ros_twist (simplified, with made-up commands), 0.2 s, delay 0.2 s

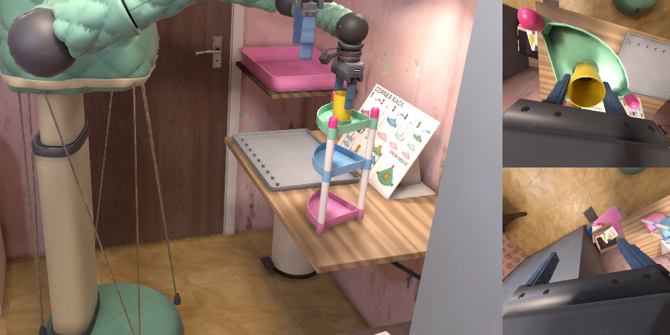R 523 -763 1463, 0 0 -100, 0 100 0, 110. L 732 -192 1170, 0 0 -100, -27 96 0, 57. Base. Camera 382 -1832 1712, 5 91 -42, 100 -3 5

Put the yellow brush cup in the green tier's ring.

right_twist: {linear: {x: 0.000, y: 0.000, z: 0.000}, angular: {x: 0.00, y: 0.00, z: 0.00}}
right_gripper: {position: 0.110}
left_twist: {linear: {x: 0.000, y: -0.001, z: 0.020}, angular: {x: 0.00, y: 0.00, z: 0.00}}
left_gripper: {position: 0.082}
cmd_vel: {linear: {x: 0.000, y: 0.000}, angular: {z: 0.00}}
